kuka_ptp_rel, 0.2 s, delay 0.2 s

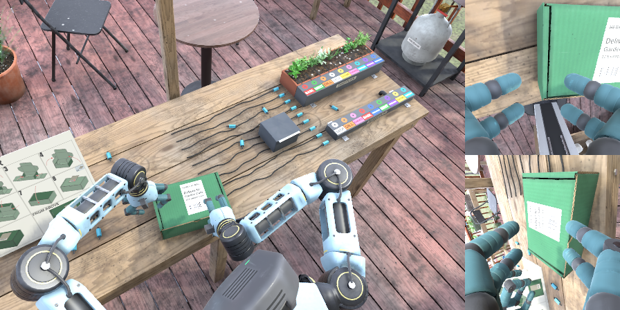R joints 97 28 -93 138 -131 101 107, 418 -46 179, 74 -1 -67, -67 1 -74, 50, tips 19 -33 131, 19 33 131, -19 33 131, -19 -33 131. L joints 122 33 -125 93 -60 66 -44, 513 128 145, 5 -15 -99, -2 -99 15, 40, tips 19 28 112, 19 -28 112, -19 -27 112, -19 28 112. Torso joints 630. Base. Camera -27 134 1171, 51 -25 -82, -35 -93 7

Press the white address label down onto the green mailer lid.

R: GRIP(50.0)
L: PTP_REL {A1 0.10, A2 0.01, A3 -0.01, A4 0.12, A5 0.02, A6 0.01, A7 0.08}
L: GRIP(39.7)
